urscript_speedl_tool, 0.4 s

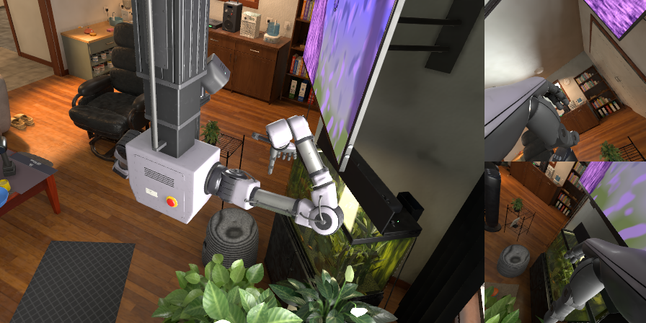R 211 766 1054, 0 100 0, 44 0 90, 96, tips 15 -12 123, 26 105 124, 5 106 125, -16 106 122, -40 102 103. L -252 904 1736, 33 65 69, -20 76 -62, 53, tips 15 -13 124, 24 -81 126, 5 -81 125, -14 -81 122, -35 -81 109. Base. Camera 2097, 6 59 81, 99 -11 0

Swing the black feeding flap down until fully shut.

speedl(in_tool([0.000, 0.000, 0.000, 0.00, 0.00, 0.00]), a=5) # right
rq_move(0) # right
set_thumb([0.000, 0.000, 0.000]) # right
set_index([0.000, 0.000, 0.000]) # right
set_middle([0.000, 0.000, 0.000]) # right
set_ring([0.000, 0.000, 0.000]) # right
set_little([0.000, 0.000, 0.000]) # right
speedl(in_tool([0.158, -0.039, -0.067, -0.14, -0.09, 0.10]), a=5) # left
rq_move(115) # left
set_thumb([0.000, 0.000, 0.000]) # left
set_index([0.000, 0.000, 0.000]) # left
set_middle([0.000, 0.000, 0.000]) # left
set_ring([0.000, 0.000, 0.000]) # left
set_little([0.000, 0.000, 0.000]) # left
set_base([0.000, 0.000, 0.000])
